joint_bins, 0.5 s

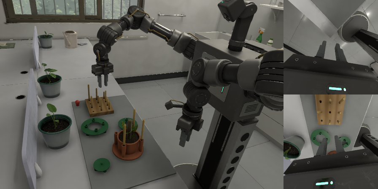R joints 119 37 -130 89 -68 24 34, 569 -364 227, -1 1 -100, -97 -26 0, 26. L joints 123 30 -114 135 -65 16 133, 390 200 248, 0 0 -100, -87 -50 0, 30. Torso joints 704. Base. Camera 814 666 773, -38 -78 -49, -92 39 8

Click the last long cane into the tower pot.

98 127 109 16 120 159 26 60 128 128 128 128 128 128 128 69 128 128 128 128
